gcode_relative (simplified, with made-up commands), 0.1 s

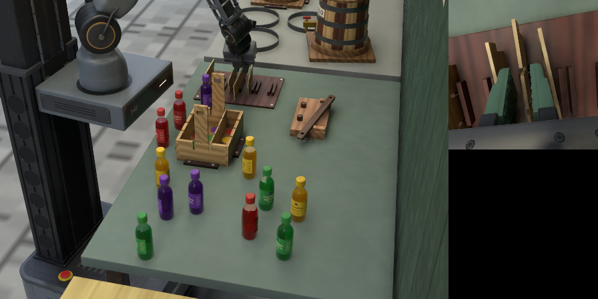R 347 350 71, -8 47 -88, 99 17 0, 18. Base. Camera 1018 -1358 993, -33 76 -56, 92 39 -1

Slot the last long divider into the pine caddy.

G91 G1 X0.0 Y0.0 Z0.0 A0.0 B0.0 C0.0 S0.3
